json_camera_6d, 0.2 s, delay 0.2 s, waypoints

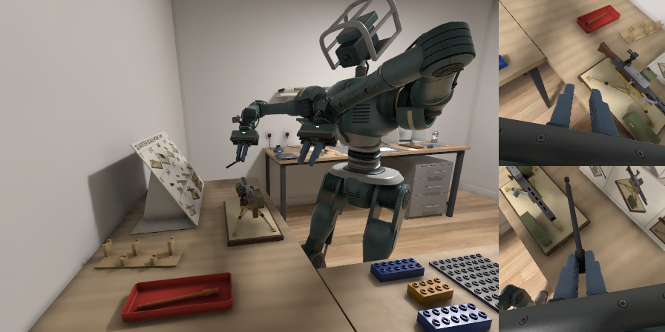R -36 -30 926, -18 91 -37, -94 -5 32, 11. L 162 -16 652, -46 81 -38, -76 -13 64, 22. Base. Camera 345, -4 -97 -24
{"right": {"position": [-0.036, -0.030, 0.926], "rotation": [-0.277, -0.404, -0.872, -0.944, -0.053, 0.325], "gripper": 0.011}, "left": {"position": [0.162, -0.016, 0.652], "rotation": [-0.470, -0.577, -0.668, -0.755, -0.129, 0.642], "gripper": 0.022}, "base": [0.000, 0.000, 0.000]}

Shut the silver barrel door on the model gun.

{"right": {"position": [-0.044, -0.020, 0.960], "rotation": [-0.048, -0.402, -0.914, -0.999, 0.012, 0.048], "gripper": 0.000}, "left": {"position": [0.101, -0.002, 0.736], "rotation": [-0.488, -0.587, -0.645, -0.721, -0.146, 0.678], "gripper": 0.022}, "base": [0.000, 0.000, 0.000]}
